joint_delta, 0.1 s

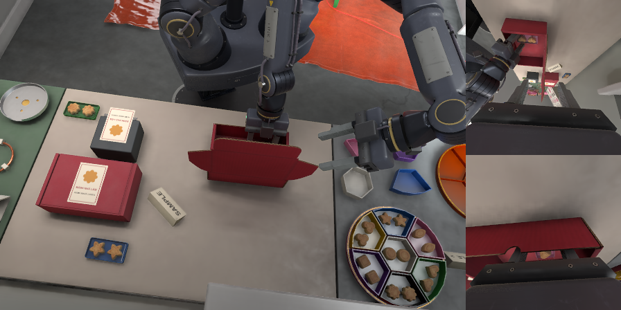R joints -62 58 -48 123 22 10 38, 411 -110 21, 31 -18 -93, 50 86 0, 57. L joints -15 61 9 39 18 93 83, 557 -72 253, -36 -61 -71, 86 -50 0, 60. Torso joints 384. Base. Camera 710 -401 811, -36 24 -90, 42 91 7

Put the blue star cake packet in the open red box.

R490493491502498510500505 L500500500501500500500500 B500500500
